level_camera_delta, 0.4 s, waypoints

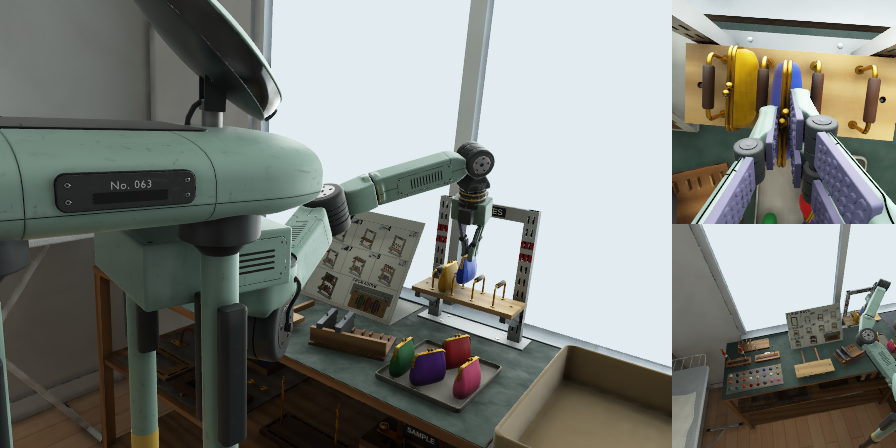R 354 336 1233, 13 95 28, 83 4 -56, 8. Base. Camera 1354, 1 23 97, 100 -6 0

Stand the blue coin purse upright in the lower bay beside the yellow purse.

R510535511500501500498 B500500500
